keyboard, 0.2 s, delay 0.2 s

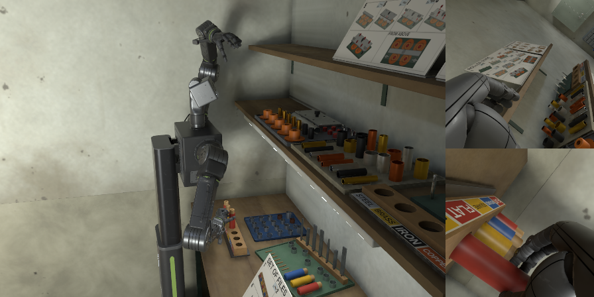R 21 903 1645, 79 12 60, -61 0 80, 25, tips 13 20 104, 20 57 106, 5 57 105, -9 36 47, -19 35 43. L 26 115 1535, 42 80 -44, -37 59 72, 81, tips 13 10 103, 18 -89 104, 3 -90 105, -11 -90 102, -24 -88 86. Base. Camera 1816, -1 32 95, 100 2 0

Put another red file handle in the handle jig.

R> f8 w1 x15
